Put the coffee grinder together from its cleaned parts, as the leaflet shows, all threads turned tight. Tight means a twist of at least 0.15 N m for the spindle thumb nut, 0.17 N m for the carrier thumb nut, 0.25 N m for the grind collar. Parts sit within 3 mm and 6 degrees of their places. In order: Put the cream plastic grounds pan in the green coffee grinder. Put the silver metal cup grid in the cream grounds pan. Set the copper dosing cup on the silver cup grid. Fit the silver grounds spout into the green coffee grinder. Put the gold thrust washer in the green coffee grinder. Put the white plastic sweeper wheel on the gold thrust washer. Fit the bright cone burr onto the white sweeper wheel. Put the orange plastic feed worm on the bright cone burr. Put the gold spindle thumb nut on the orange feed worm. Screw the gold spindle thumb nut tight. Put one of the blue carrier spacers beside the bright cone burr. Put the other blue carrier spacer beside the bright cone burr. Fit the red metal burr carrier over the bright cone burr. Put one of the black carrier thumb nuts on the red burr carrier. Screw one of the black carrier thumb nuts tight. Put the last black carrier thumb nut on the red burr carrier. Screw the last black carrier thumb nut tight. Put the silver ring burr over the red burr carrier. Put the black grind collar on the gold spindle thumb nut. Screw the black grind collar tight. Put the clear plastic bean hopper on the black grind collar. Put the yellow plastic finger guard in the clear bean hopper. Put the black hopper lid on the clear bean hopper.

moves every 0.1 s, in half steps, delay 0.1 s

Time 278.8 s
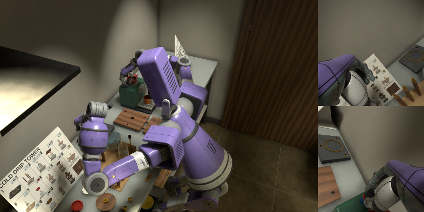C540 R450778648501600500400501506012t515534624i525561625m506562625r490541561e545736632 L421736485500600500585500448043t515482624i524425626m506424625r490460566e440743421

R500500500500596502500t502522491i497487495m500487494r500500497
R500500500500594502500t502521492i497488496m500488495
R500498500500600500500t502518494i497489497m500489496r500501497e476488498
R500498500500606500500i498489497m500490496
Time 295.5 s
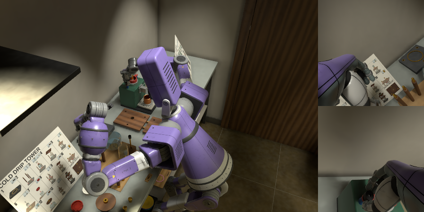C540 R450779648501600501436500577023t516527624i524566625m506566625r490542557e541733631 L421736485500600500585500448043t515482624i524425626m506424625r490460566e440743421

R500500498498400500500t499500500r500499505
R500498500498404502500r500499506
R500500500498406502500m500501500r500499506
R498500502498408502500r500500504
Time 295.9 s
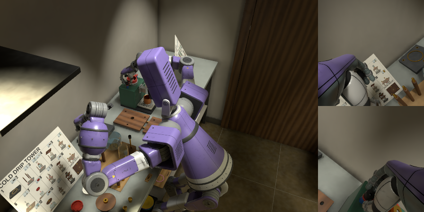C540 R450779648501600500401501516024t515527624i524566625m506566625r490540563e546735631 L421736485500600500585500448043t515482624i524425626m506424625r490460566e440743421

R498498500498406502500r500500503
R498498500498404502500e440498501
R498500500500400500500
R498498500500402502500
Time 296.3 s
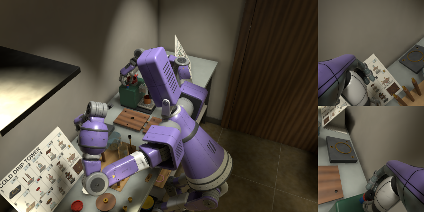C540 R450778648500600500416500446024t515527624i524566625m506567625r490540566e533735631 L421736485500600500585500448043t515482624i524425626m506424625r490460566e440743421

R498500498500436502500
hold
hold
R502500500500500498500
